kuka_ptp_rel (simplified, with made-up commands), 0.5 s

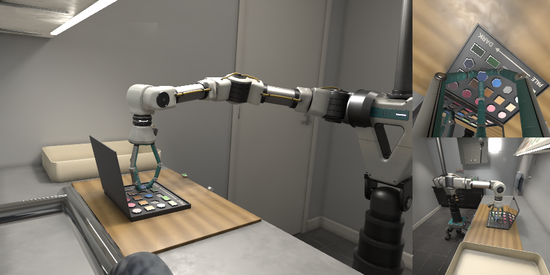R joints 108 39 -112 55 106 -83 -84, 736 -441 883, 0 0 -100, -13 99 0, 20, tips 0 -15 199, 16 9 199, -13 8 199. Torso joints 273. Base. Camera 1113 455 1228, -56 -81 -18, -82 57 4

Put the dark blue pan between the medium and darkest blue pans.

PTP_REL {A1 -0.71, A2 0.52, A3 0.07, A4 1.17, A5 -0.36, A6 0.88, A7 0.16}
GRIP(5.1)
